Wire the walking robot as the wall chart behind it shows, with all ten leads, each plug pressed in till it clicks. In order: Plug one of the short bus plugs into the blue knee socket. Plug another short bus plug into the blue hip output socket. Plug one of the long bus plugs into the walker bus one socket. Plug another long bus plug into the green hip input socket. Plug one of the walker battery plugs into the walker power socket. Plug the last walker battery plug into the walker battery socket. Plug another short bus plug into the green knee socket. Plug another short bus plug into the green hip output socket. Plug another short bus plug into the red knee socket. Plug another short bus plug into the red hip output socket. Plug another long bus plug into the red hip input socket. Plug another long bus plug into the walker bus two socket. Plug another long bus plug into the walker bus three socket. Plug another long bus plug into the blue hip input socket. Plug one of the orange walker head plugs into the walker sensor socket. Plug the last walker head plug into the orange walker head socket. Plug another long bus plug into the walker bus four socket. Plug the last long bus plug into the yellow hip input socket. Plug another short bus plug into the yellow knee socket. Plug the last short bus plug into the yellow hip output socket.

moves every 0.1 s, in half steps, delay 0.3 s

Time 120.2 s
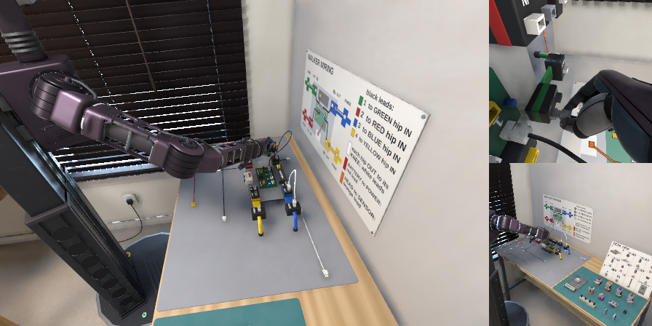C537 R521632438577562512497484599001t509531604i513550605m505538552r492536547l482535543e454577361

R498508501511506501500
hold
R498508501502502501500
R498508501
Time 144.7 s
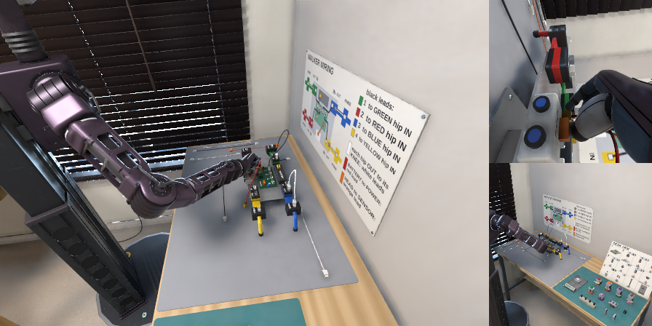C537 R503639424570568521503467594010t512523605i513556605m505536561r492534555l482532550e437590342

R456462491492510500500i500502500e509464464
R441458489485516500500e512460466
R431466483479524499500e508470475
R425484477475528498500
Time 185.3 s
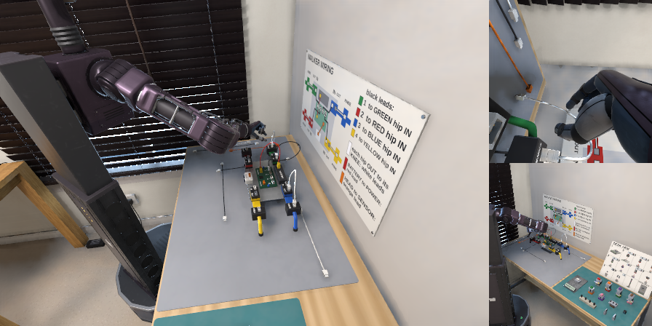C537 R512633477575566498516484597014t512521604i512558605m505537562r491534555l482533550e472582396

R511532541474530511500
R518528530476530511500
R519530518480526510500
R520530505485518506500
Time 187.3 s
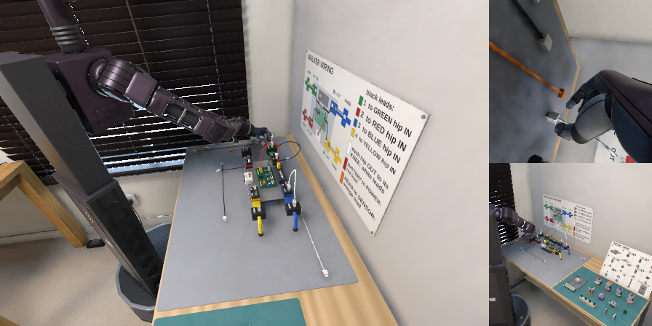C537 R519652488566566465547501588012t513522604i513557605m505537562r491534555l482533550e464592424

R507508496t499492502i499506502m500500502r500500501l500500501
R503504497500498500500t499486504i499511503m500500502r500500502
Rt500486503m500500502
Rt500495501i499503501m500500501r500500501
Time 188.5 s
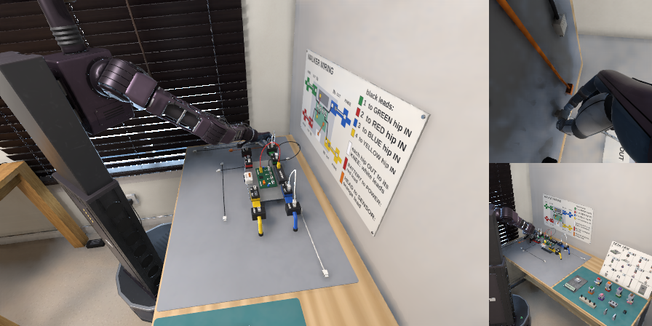C537 R523656486568566467545497589003t513527605i513551606m505536562r492534555l482533550e463593424

Rt503521492i504479491l501500498
Rm500500497r500500498l501500498
Rm500500497r500500498l501501498
Rr500500498
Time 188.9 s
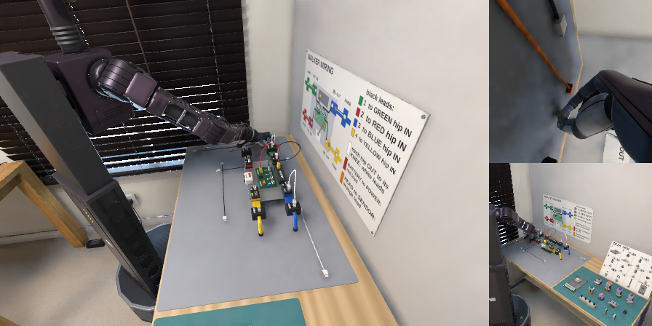C537 R523656486568566467545497589001t513528604i513549605m505537560r492534553l482533549e463593424

Rm500500497r500500498l500500498
hold
R498496501m500500497r500500498l500500498
R494482500
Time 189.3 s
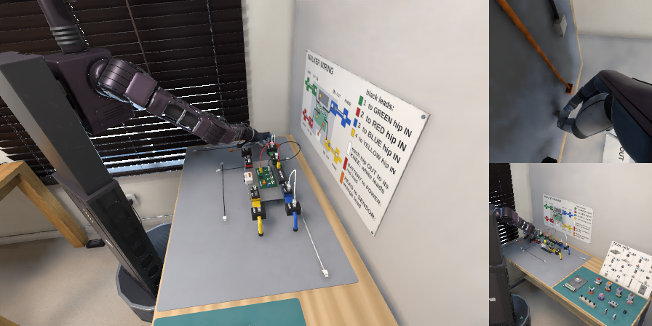C537 R523656486568566467545497589001t513529604i513549605m505537557r492534551l482534546e463593424

R491466498500498500500
R480452495498494499500m500501498r500501498l500501499
R469446492497488497500
R452442484497482497500e529474438
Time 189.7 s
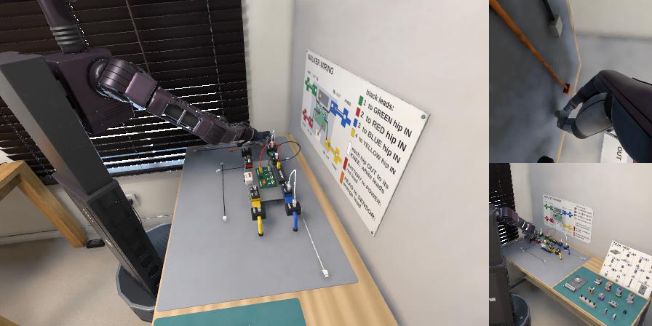C537 R522653486568566468545497589001t513529604i513549605m506537554r492534549l482534544e464592422

R442444470497480495500
R444444447497480495500
R457452425498480494500
R481458412501478496500
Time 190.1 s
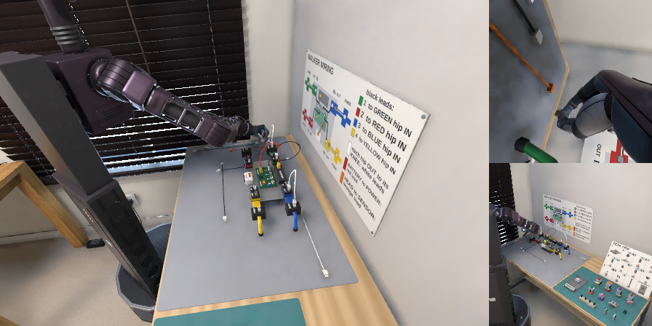C537 R515643484572564473537498593002t513529604i513549605m506538553r492535547l482535543e468589414

R498464409501476496500
R513468416499474498500
R522472426498472499500
R527476437499472498500
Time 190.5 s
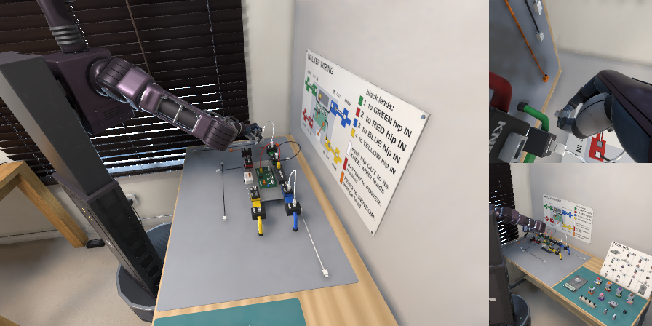C537 R509634469577561484522497597002t513529604i513549605m506538552r492535547l482535543e473581395

R529480445499474498500
R526486452500476500500
R524490458500478500500
R521496463500480500500
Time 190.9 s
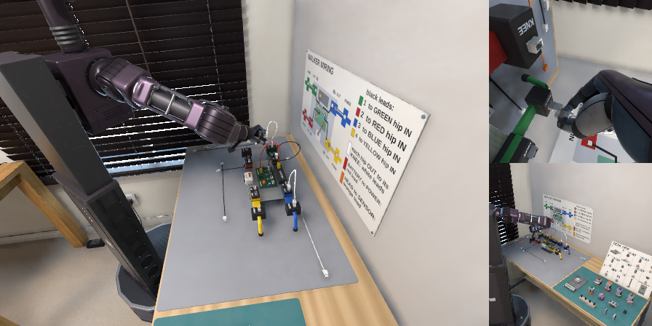C537 R513629455580560499503497600002t513529604i513549605m506538552r492535547l482535543e475565379

R518502468500484500500
R512510476498488501500
R508516485498492501500
R502512493
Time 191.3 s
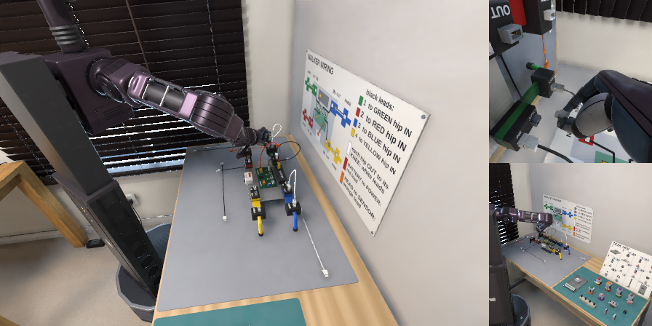C537 R518627447579560511488497599002t513529604i513549605m506538552r492535547l482535543e475555372

hold
R498500501
hold
hold
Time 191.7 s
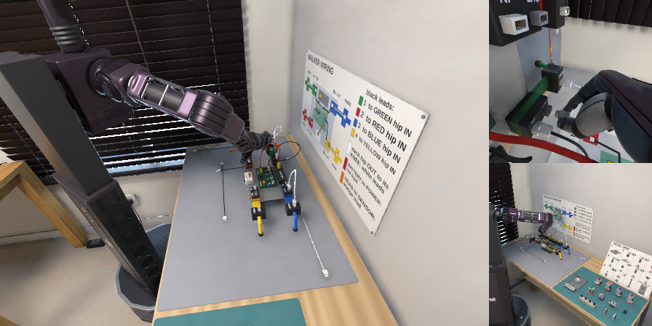C537 R520630444578560515483498599002t513529604i513549605m506538552r492535547l482535543e474554371

R501504504502504501500
R502510506505508503500
hold
hold
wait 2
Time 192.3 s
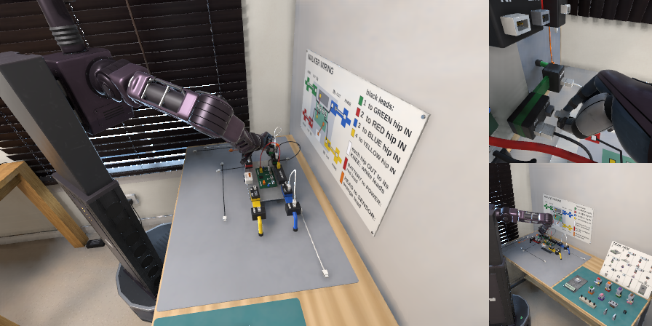C537 R520631444578561514486496599002t513529604i513549605m506538552r492535547l482535543e474556372

R499502502502500499500
R499504502506502500500
R498508501511504501500
R498508501518508504500
R498508501521508503500
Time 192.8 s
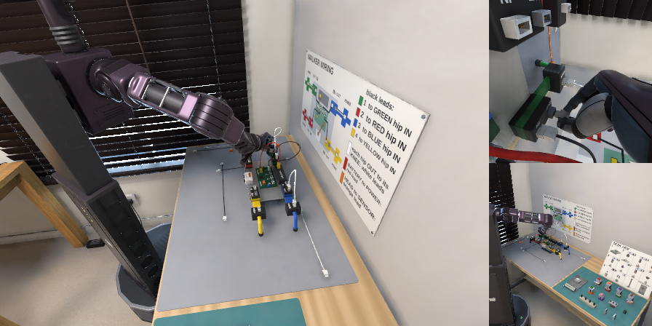C537 R520632445578561514487494599002t512529604i513549605m506538552r492535547l482535543e474557372

R498506501515506502500
R498506501
Rt506520492r500501499l500501499
hold
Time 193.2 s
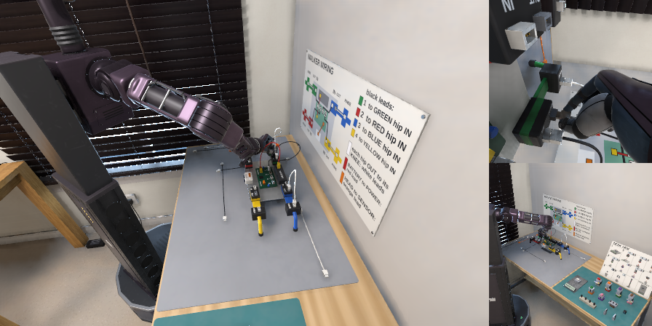C537 R520632445578560518492482598001t510529604i513549605m506538552r492535547l482535543e473560372

hold
R499504502504502501500
R499508502513506503500
R498510501522508504500
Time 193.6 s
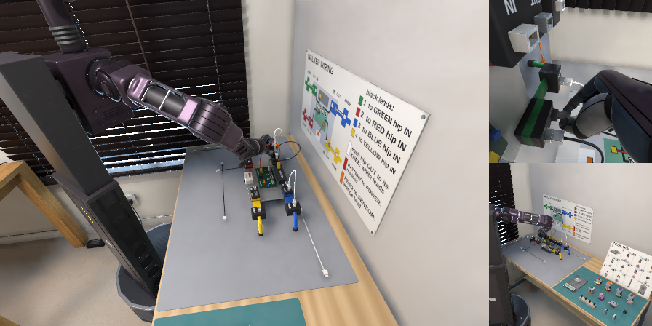C537 R520633445578560518492481598001t510529604i513549605m506538552r492536547l482536543e473560372

R498512501526510503500t508520492i504481492e495522503
R498514501524508504500e495522505
R499514502518506504500
R499514502511504503500
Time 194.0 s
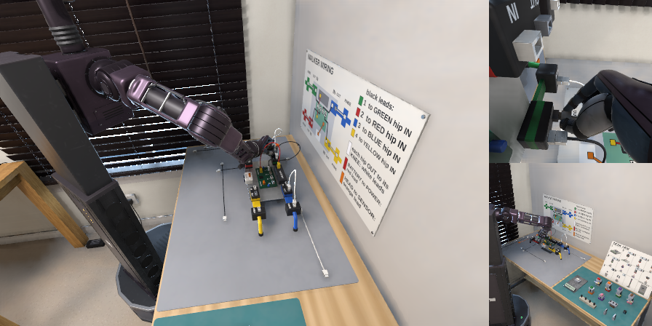C537 R520633444578559521498469595001t509530604i513549605m506538552r492536547l482536542e472563372

hold
Rt511519492i504480491
hold
hold
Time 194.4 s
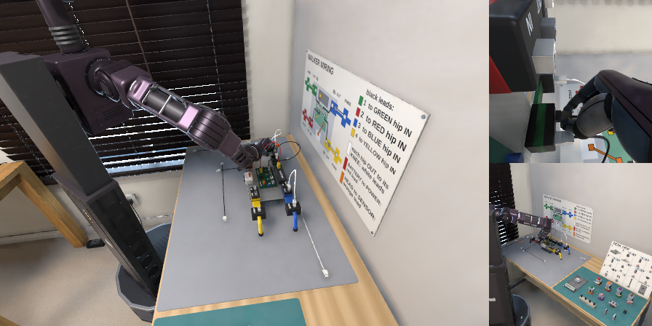C537 R520634444578557524501460592001t508530603i513549606m506538552r492536547l482536542e472565372

R499504504
R500500506t509514495i503485494
R500500506t503505499i501495499
Rt499499500i499501500
Rt500498500i499504500
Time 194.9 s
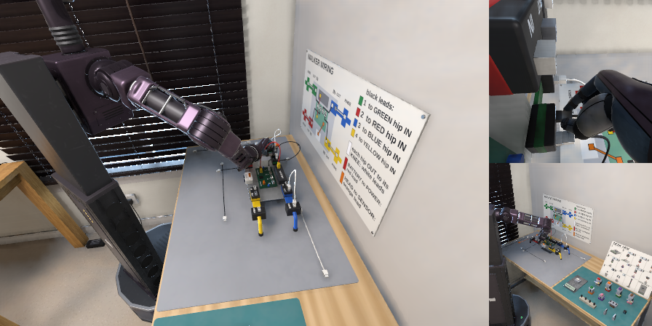C537 R520634444578558524501460592001t509530603i513549606m506538552r492536547l482536542e472565372

R499500504t501496500i499505500
Rt501497500
hold
Rt502497500
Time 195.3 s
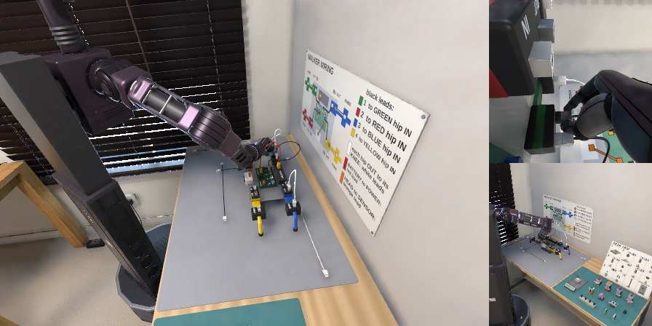C537 R520634445578558524501460592003t507528603i513551606m506538552r492536547l482536542e472565372

hold
hold
R494496500t501497501
R487490497t502494501i500502499m500500502r500500501l500500501
R475480498499500504500t503494501m500497504r500498505l501498503
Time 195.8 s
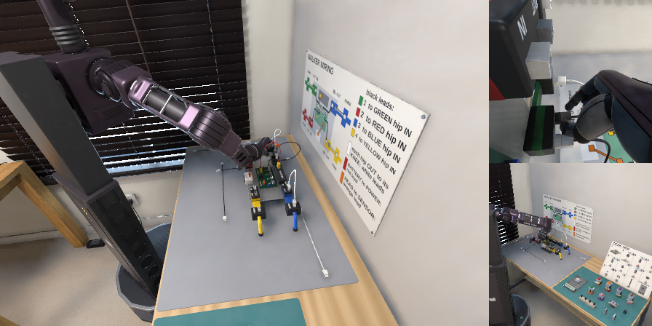C537 R520634445578558524501460592007t508526603i513555606m506538552r492536547l482536542e472565372

R464472505498498509500t503497501m500500505r500499504l501498505
R455466516496494518500t502500501m500500505r500498504l500499503
R448464529492492525500m500500502r500499504l500498503
R442464538490490532500m500500502r500500504l500499502
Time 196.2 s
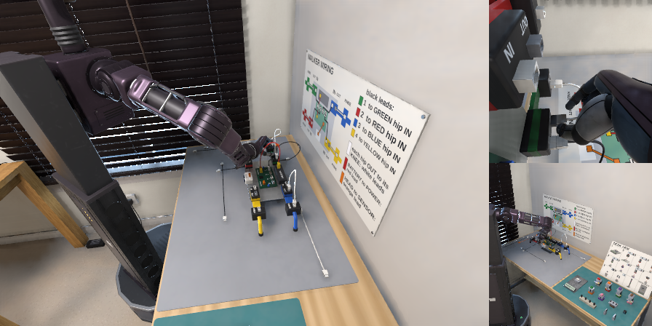C537 R516631445576561524502461592013t511520604i513557605m506536556r492534550l482534546e473561371

R440466545489488536500m500500502l501499502
R442466547489488538500m500501503
R440464547490488540500m500500502l500500501
R440466547490488540500m500500502
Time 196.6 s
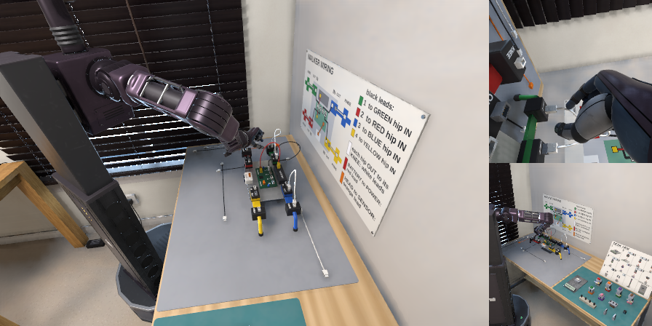C537 R506625450563574524504466594012t512521605i513557605m506536559r492534554l482532548e474554370

R442466547489488538500
R442472547489488538500
R444480546489488538500
R444496546488488540500
